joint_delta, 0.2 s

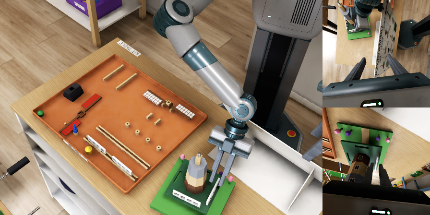R joints 99 14 -120 90 -115 61 94, 752 -57 933, 50 -6 -86, 11 99 0, 20. L joints 96 36 -80 87 -77 94 137, 660 169 1131, -2 -22 -98, -99 12 0, 80. Torso joints 745. Base. Camera 1408 10 2042, -60 -24 -77, -38 93 1

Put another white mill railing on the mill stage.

R550514509560535530512500 B500500500
